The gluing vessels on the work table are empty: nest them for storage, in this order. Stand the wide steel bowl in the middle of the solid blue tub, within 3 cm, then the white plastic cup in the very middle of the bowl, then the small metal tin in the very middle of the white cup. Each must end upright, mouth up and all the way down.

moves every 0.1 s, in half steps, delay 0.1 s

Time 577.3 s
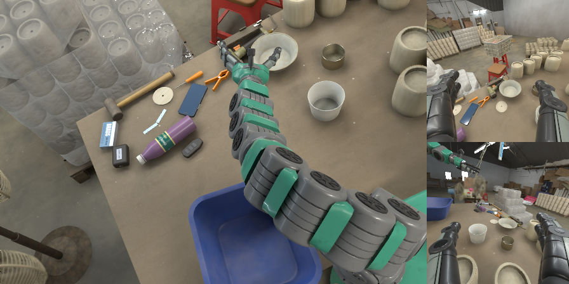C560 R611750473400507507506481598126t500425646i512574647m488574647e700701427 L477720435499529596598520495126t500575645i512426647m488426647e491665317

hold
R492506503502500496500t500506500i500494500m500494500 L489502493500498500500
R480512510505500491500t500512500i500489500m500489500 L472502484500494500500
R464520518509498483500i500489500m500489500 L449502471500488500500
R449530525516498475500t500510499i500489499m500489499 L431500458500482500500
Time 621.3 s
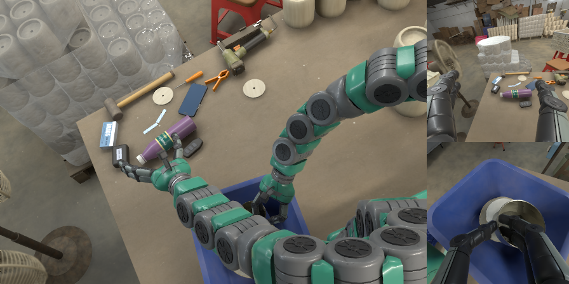C560 R476781334464577448419501558000t500492644i512508646m488507646e547682374 L412720364438529573578520559126t500575645i512426647m488426647e498668279

R476516460490502477500
R476514463488502479500
R482528468491502482500t500518490i500483491m500482491
R487538477494502487500
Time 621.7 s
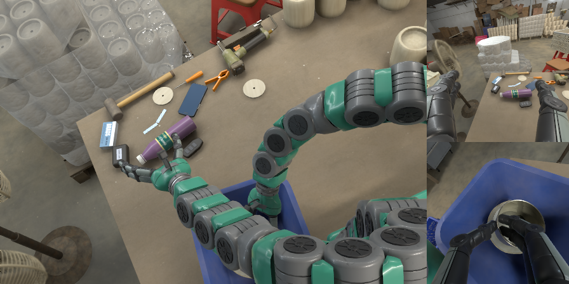C560 R471784326477579443421519559000t500492644i512508646m488507646e536688366 L412720364438529573578520559126t500575645i512426647m488426647e498668279

R493548488497502492500
R498554497
R498554501
R498552501
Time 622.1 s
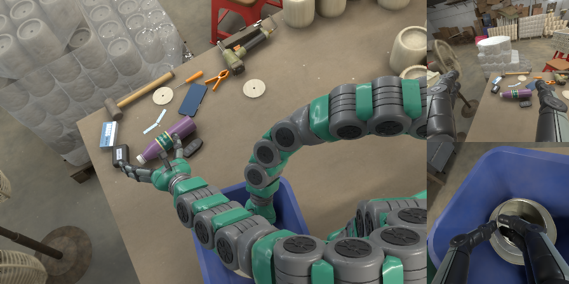C560 R470794322482579441424527559000t500492644i512508646m488507646e529697365 L412720365438529573578520559126t500575645i512426647m488426647e498668279

R500546500
R502542499
R503536500
R503532500
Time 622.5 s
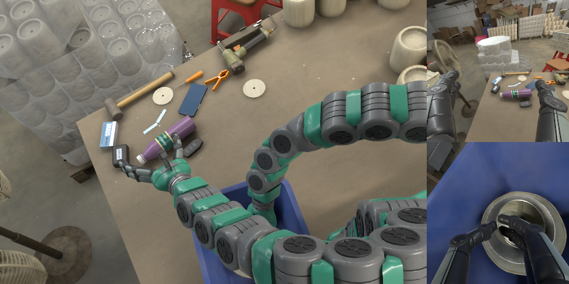C560 R469805322482578441423526559000t500492644i512508646m488507646e526704366 L412720365438529573578520559126t500575645i512426647m488426647e498668279

R500528500
R500524500
R500514500
hold
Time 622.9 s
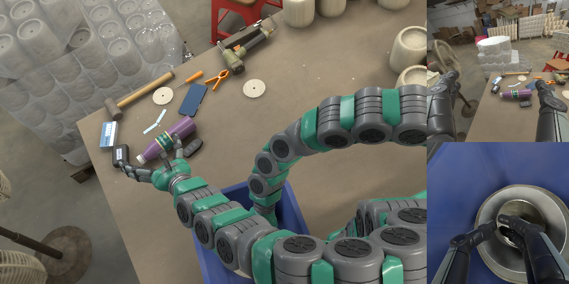C560 R470811322482578441423526559000t500492644i512508646m488507646e524709366 L412720365438529573578520559126t500575645i512426647m488426647e498668279

hold
Rt500514493i500487494m500486493
Rt500505498i500496498m500495498
R498500501t500499500i500501500m500501500
Rt500499500i500501500
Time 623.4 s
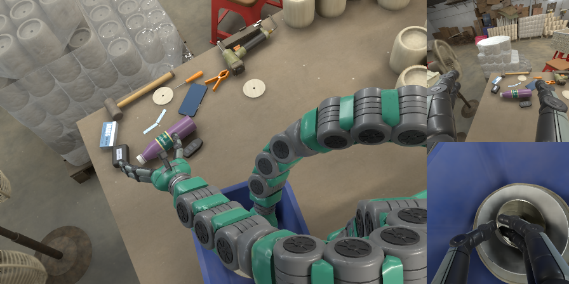C560 R470812322482579441423526559000t500491644i512508646m488507646e524709366 L412720365438529573578520559126t500575645i512426647m488426647e498668279

Rt500498500i500502500m500502500
Rt500498500i500502500m500502500
Rt500497500i500503500m500503500
hold
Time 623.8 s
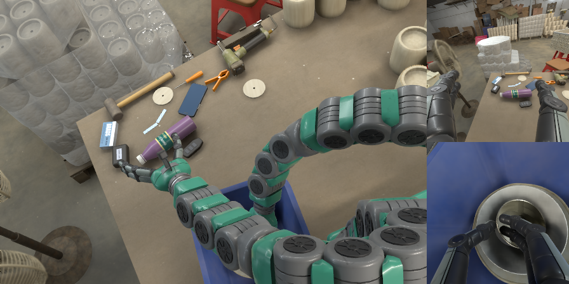C560 R469812322482579441423526559005t500488645i512510646m488510646e524709366 L412720365438529573578520559126t500575645i512426647m488426647e498668279

Ri500502500m500503500
Rt500499500i500502500
Rt500499500m500502500
Rt500498500i500502500
R498498501m500501500
R497498502
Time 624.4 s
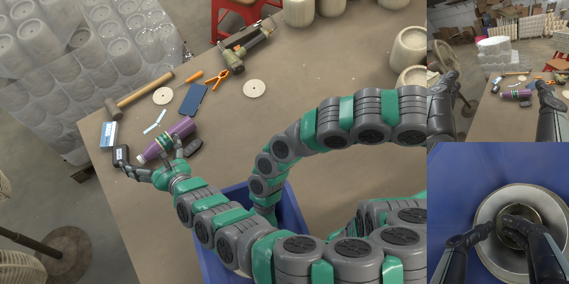C560 R469812322482579441423526559011t500486645i512514646m488514647e524709366 L412720365438529573578520559126t500575645i512426647m488426647e498668279

R497500502t500500501
R497500502t500500501
R498496501
R500482503
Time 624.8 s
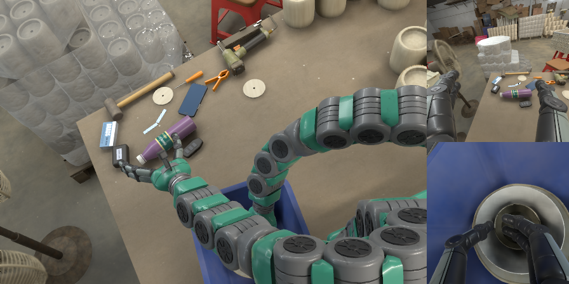C560 R469811323482579441423526559013t500484645i512515646m488514647e524709367 L412720365438529573578520559126t500575645i512426647m488426647e498668279

R499466506t500497500i500503500m500503500
R500452510t500492500i500508501m500509500
R502442516t500486500i500514501m500514500
R506430521t500483500i500517500m500517500
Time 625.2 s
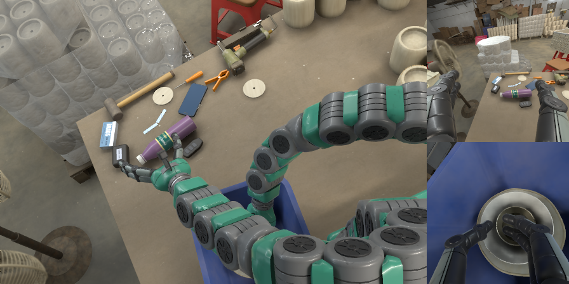C560 R469805324481579441423526559018t500482646i512517646m488517647e526704367 L412720365438529573578520559126t500575645i512426647m488426647e498668279

R510422525t500481500i500519500m500519500
R512414541t500481500i500519500m500519500
R515410552t500481500i500520500m500520500
R518414562t500481500i500520500m500520500
